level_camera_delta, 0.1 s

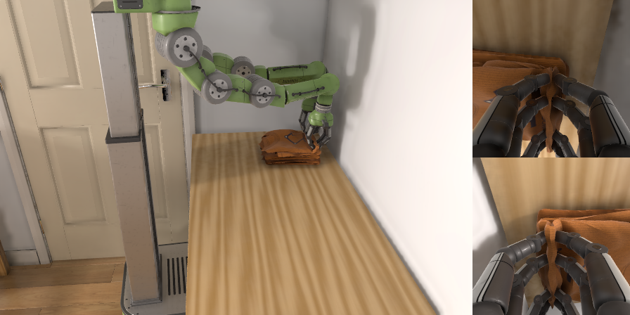R 320 694 1445, -8 99 8, -100 -7 -6, 3, tips 19 -9 147, 18 10 147, -18 9 147, -18 -9 147. L 314 692 1566, -6 99 -9, 100 7 5, 2, tips 18 10 147, 18 -8 147, -18 -10 147, -18 8 147. Base. Camera 1554, 0 46 89, 100 0 0

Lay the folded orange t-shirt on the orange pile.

R502503500500500500497t500531481i500459472m500460472r500541471 L501503501500500501498t500470482i500540472m500542470r500460471 B500500500
